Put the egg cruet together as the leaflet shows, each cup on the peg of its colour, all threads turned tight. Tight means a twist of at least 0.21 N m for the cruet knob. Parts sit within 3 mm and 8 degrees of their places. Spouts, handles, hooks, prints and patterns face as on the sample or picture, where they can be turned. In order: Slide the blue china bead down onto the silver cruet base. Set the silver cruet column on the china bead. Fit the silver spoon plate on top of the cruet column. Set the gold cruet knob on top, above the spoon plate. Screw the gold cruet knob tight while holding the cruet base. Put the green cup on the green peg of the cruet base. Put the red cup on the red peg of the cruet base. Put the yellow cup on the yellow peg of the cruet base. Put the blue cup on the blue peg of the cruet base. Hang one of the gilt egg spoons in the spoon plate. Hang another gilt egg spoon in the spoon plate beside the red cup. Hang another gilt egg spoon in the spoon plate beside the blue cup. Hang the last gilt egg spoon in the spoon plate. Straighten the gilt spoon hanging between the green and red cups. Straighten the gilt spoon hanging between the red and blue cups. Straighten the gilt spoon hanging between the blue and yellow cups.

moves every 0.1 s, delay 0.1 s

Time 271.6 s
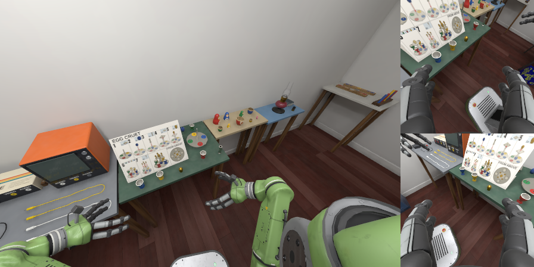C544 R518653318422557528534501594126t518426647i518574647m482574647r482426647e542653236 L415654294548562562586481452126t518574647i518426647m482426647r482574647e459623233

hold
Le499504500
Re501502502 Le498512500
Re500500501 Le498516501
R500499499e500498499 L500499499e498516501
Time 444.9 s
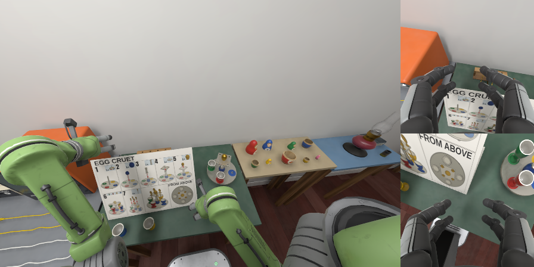C544 R504653301482593532583497556058t518463647i518537647m482537647r482463647e564634236 L405599336478564573596500529046t518531646i518468646m482469647r482531646e439623255

R495500491497496501500 L498499499
R496500494499498500500 L500500499500499500500
hold
hold
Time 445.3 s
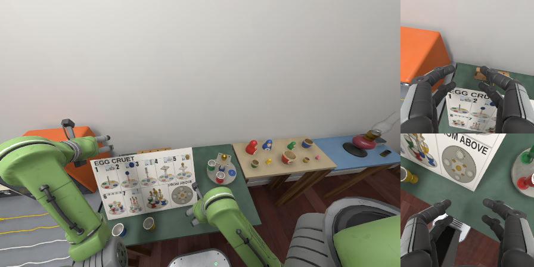C544 R501653298480594528579499561058t518463647i518537647m482537647r482463647e564633237 L404599336477564573595500530046t518531646i518468646m482469647r482531646e439623255

L500499499
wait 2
R501496499 L501496499
R501491499e499491500 L501490499e500492501
R500484500e499485500 L501484499e499485501
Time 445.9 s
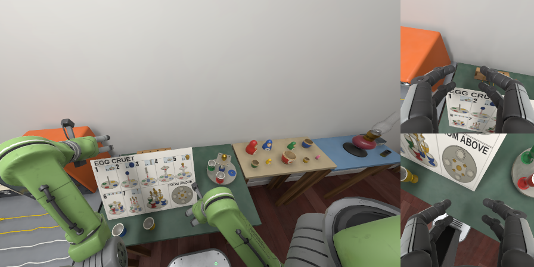C544 R501653298480594527579500561058t518463647i518537647m482537647r482463647e564633237 L404598336477564573595500530046t518531646i518468646m482469647r482531646e439623255

R500479500e499480501 L500479499e499480501
R500475499e499478501 L500475499e499477501
R500474499e499476500 L500474499e499475501
R500477499e500477500 L500477499e500477500
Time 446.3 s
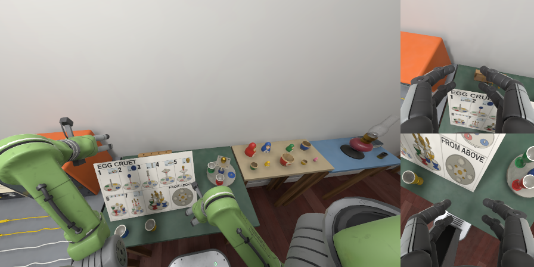C544 R501652298479594527580500561058t518463647i518537647m482537647r482463647e563632237 L404597336477564573595500530046t518531646i518468646m482469647r482531646e439622256

R500479499e500478499 L500479499e500479499
R500477499e499478500 L501477499e500478500
R501477500e499478500 L501476499e500477500
R501478500e500478499 L500478500e500478500
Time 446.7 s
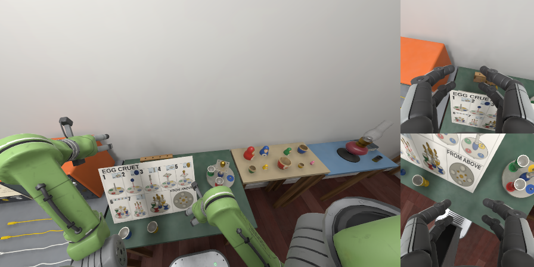C544 R501652298480594527579500561058t518463647i518537647m482537647r482463647e563632237 L404597336477564573595500530046t518531646i518468646m482469647r482531646e438622256

R500479499e500478499 L500479499e500479499
R500478499e500478500 L501478499e500479500
R500477499e499478500 L501477499e500478500
R501477499e499478500 L500477499e500478500
